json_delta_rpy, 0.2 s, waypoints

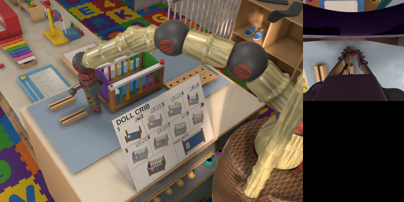R 694 373 34, 2 -13 -99, -99 -13 0, 19. Base. Camera -225 736 1037, 58 -42 -70, -55 -84 5

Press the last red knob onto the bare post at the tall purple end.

{"arm": {"position": {"x": -0.2, "y": 0.0, "z": 18.4}, "grip": 0.00}, "base": {"forward": 0.0, "left": -0.2, "turn_left": 0.0}}
